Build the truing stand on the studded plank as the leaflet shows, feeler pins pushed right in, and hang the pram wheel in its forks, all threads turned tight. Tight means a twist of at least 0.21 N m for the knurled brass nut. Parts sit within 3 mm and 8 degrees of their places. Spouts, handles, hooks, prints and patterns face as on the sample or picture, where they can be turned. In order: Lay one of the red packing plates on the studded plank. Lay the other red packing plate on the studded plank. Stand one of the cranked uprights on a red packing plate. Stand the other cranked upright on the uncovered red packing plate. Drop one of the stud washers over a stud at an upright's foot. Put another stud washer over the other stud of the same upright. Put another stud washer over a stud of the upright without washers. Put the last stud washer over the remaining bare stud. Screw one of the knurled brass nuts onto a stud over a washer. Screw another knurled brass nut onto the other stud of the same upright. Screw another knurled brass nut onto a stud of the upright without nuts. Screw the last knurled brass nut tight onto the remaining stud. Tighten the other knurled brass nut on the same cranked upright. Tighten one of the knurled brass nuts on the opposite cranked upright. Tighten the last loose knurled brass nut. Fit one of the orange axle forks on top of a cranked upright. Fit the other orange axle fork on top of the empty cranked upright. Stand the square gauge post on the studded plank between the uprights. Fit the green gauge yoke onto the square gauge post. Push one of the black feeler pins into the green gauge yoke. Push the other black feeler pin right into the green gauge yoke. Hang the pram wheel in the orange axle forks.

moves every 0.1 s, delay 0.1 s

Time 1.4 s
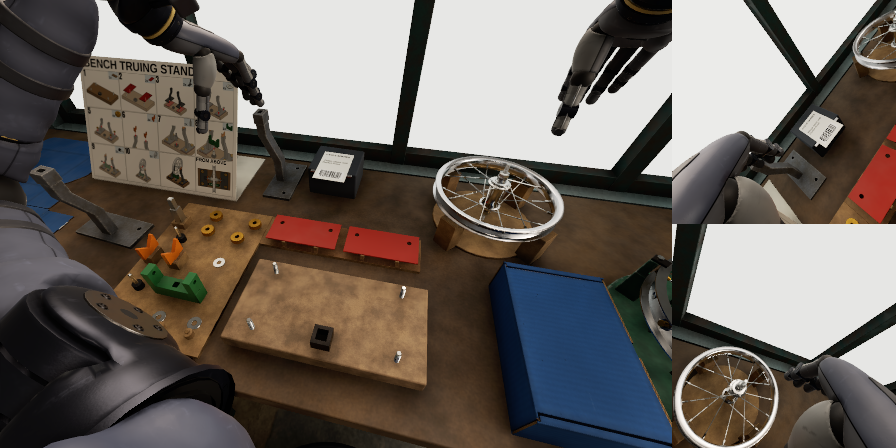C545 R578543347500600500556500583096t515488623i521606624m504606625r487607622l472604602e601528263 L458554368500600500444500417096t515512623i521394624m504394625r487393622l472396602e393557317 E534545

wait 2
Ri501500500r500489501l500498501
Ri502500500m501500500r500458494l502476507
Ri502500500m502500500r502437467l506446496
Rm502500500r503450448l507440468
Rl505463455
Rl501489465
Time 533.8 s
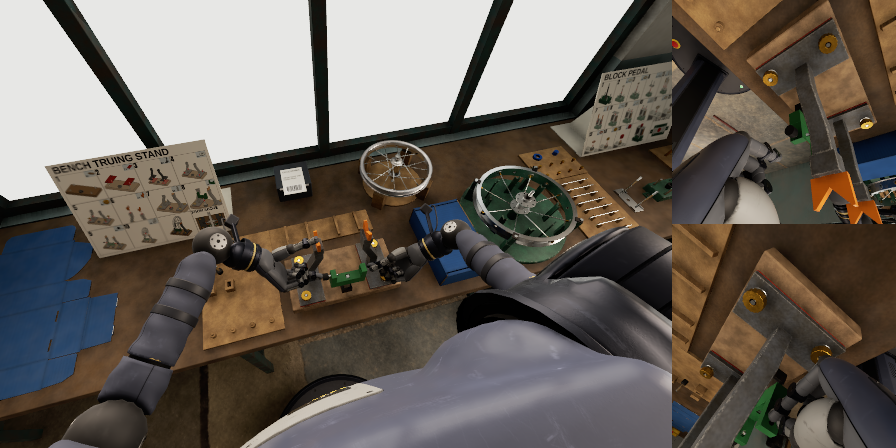C557 R525679334404499473499600500000t510546622i521548625m506543569r490541561l478540555e593618277 L490653325597505523496406534070t515512623i516399625m506456574r490460566l479461559e424622244 E473557

Rt502498501i499502501m500500501r500500501l501499501
Ri500503501m500500503r500499502l501499502
Rm500500503r500499503
Rt503502500i501498500m500500501r500500501
Rm500500499r500500499l500500499
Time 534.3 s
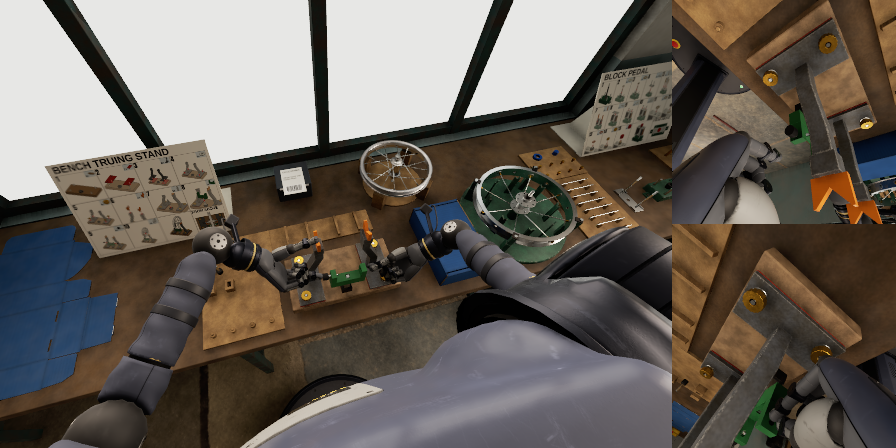C557 R525679334404499473499600500000t509545622i521549625m506543571r490540563l479539557e593618277 L490653325597505523496406534070t515512623i516399625m506456574r490460566l479461559e424622244 E473557

Rt502500500i500499500m500500498
Rt502497501i499504501m500501500r499500500l500501500
Rm500500502r500500502l500500502
Rt502501500i500499500m500500502r500500501l500500501
Rm500500499r500500499l500500499
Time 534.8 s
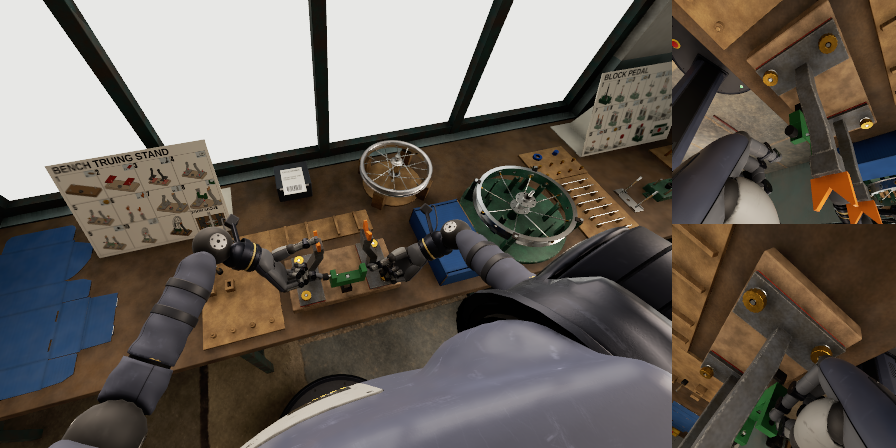C557 R525679334404499473499600500000t510545623i520550625m506544571r490540564l479540558e593618277 L490653325597505523496406534070t515512623i516399625m506456574r490460566l479461559e424622244 E473557

hold
Ri500498499m500500497r500501498l500500498
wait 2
Rr500500499
hold
Rt502501500
R502498500 L497501501500501501500t500490501i499504500
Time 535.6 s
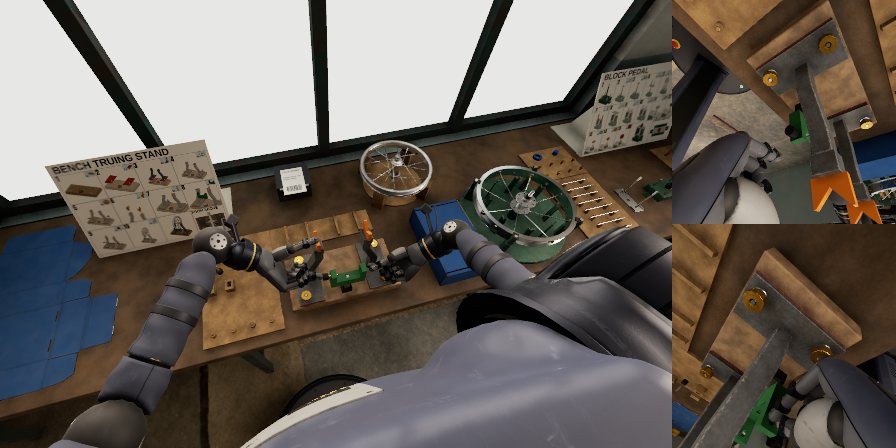C557 R525679334404499473499600500000t510545622i521548625m506544568r490541561l478540555e593618277 L490653325597505523496406534070t515512623i516399625m506456574r490460566l479461559e424622244 E473557

R511489503502498499500l501501500 L486504504502503504500t500483501i499511500
R519477507506496497500 L473508507504506508500t500484501
R524465511512492493500 L463513510507510514500t500487500i500506498
R524456513518488490500 L458515513509514518500t500486500i500508499
R520454514521486489500 L458513513510515520500t500487500i500512500
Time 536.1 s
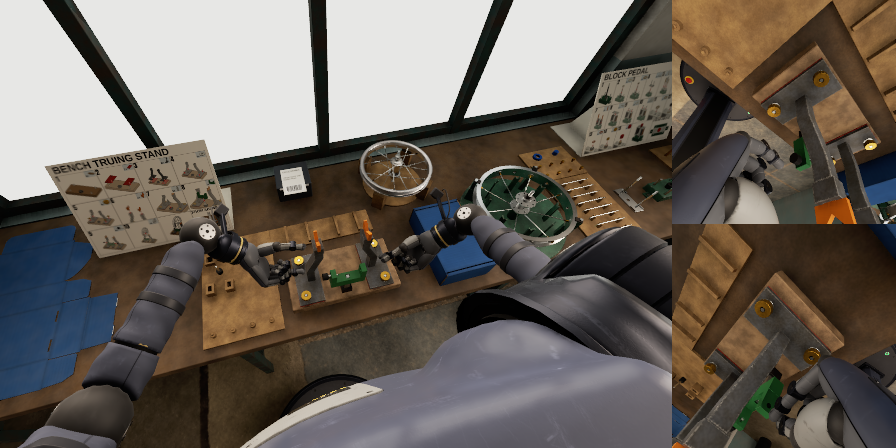C557 R534669337407510466506599512000t510545622i521548625m506544568r490541561l479540555e600612278 L477658328598518513514405526043t515492624i515411625m506456574r490460566l479461559e420618248 E473557

R516457512521486489500 L462512511510515521500t500489500i500513500
R513459510521486489500 L465511510510515521500t500491500i500513500
R510460509522486489500 L467510510510515521500t500492500i500512500
R509462509522486489500 L469510509510515521500t500492500i500511500e489484511
R508464509521486488500 L470510508510515521500t501500500i501502500
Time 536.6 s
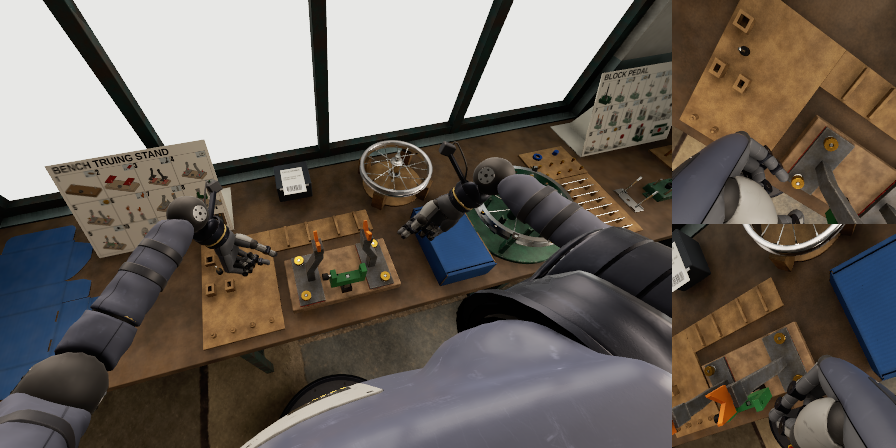C557 R542648342423545454517583553000t510545622i521548625m506544568r490541561l479540555e615596281 L457665334585553493553415500017t515476624i515431625m506457574r490460566l479461559e413609257 E473557

R508464509521486488500 L470510509510515520500t501493498i501508498m500500498r500500498l500500499
R507464508521486489500 L471510508510514520500t500497500i500503500m500500501r500501500l500500501
R507465507521486489500 L471510508510514521500m500500501r500500501l500500501
R507465506521486489500 L471510508510515521500t500502501i500498501m500500501r500500501
R508465506521486489500 L471511508510515520500t501493498i501507498m500500498r500499499l500500499
